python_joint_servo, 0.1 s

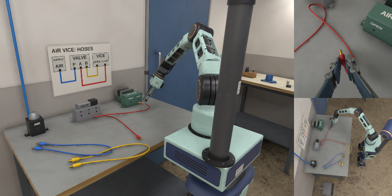R joints 48 57 26 75 10 49 88, 625 -224 88, 31 38 -87, 78 -62 1, 15. Torso joints 425. Base. Camera -303 623 540, 69 -65 -32, -68 -73 1
arm.servo_j([0.842, 0.994, 0.457, 1.301, 0.171, 0.853, 1.541])
arm.gripper.move(0.015)
torso.move(0.425)
base.move(0.000, 0.000, 0.000)

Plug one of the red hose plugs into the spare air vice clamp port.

arm.servo_j([0.824, 0.982, 0.410, 1.301, 0.210, 0.782, 1.656])
arm.gripper.move(0.000)
